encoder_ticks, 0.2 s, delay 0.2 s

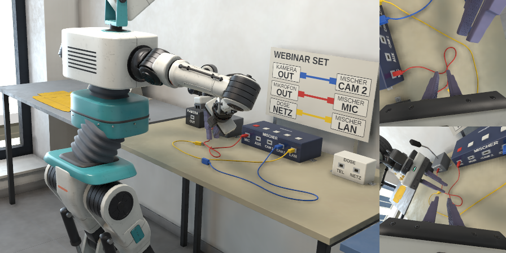R joints 41 85 -71 134 -115 16 59, 402 -165 121, 51 66 -56, 13 -70 -71, 27. L joints 68 -1 -72 67 -112 88 -37, 486 -86 58, -2 -17 -99, -98 18 -1, 25. Torso joints 354. Base. Camera -942 -1388 641, 68 68 -27, 72 -70 4
2512,3013,1239,3574,737,2227,2718,27,2818,2036,1226,2812,769,3055,1624,25,354,0,0,2048

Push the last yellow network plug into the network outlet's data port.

2512,3013,1239,3574,736,2227,2719,27,2791,2116,1248,2929,740,3052,1826,25,354,0,0,2048
